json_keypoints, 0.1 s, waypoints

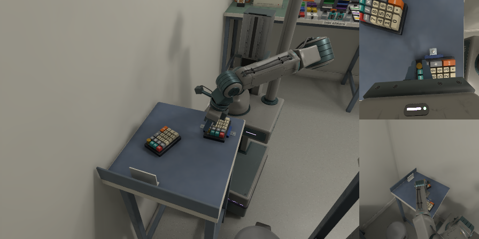R 419 2 907, 3 -30 -95, -99 -15 1, 15. Base. Camera 1063 278 1563, -63 -40 -66, -50 87 -4
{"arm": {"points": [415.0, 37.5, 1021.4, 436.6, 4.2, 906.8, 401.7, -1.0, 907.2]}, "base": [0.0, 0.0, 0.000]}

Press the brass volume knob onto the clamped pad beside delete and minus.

{"arm": {"points": [414.6, 37.1, 1011.0, 428.9, 2.5, 896.5, 409.1, -0.6, 896.7]}, "base": [0.1, 0.0, -0.001]}
